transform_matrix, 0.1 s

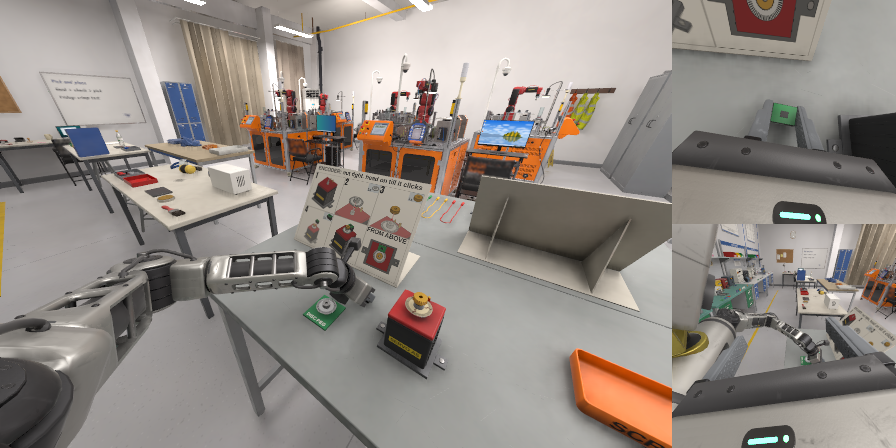R 269 -106 1299, 7 99 -7, 97 -5 24, 110. L 533 190 874, 61 -22 -76, -33 -94 1, 31. Base. Camera 119 44 1305, 77 43 -47, 49 -87 0
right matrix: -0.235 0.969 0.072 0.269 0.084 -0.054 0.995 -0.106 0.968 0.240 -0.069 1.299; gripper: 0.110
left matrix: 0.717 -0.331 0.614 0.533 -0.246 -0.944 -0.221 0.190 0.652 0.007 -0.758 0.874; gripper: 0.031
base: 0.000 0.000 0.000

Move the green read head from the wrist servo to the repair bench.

right matrix: -0.235 0.969 0.072 0.270 0.084 -0.054 0.995 -0.106 0.968 0.240 -0.069 1.299
left matrix: 0.720 -0.331 0.611 0.533 -0.251 -0.944 -0.215 0.190 0.647 0.001 -0.762 0.873; gripper: 0.046
